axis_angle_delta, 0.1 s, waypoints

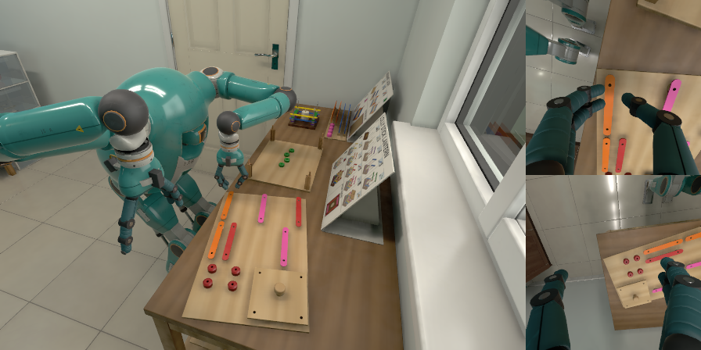R 365 -472 251, 0 0 -100, 0 100 0, 126, tips 0 -75 146, 12 74 147, -12 74 147. L 336 -78 67, 0 1 -100, 96 30 1, 23, tips 0 20 145, 12 -20 147, -12 -19 147. Base. Camera 726 -785 666, -30 77 -57, 93 38 3

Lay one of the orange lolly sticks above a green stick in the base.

right position: 0.0 0.1 0.0
left position: -0.4 -1.1 -0.8; rotation: -0.38 -0.09 -0.92 1.1; gripper: 2.2; thumb: 0.0 0.0 0.0; index: 0.0 0.0 0.0; middle: 0.0 0.0 0.0
base: 0.0 0.0 0.0
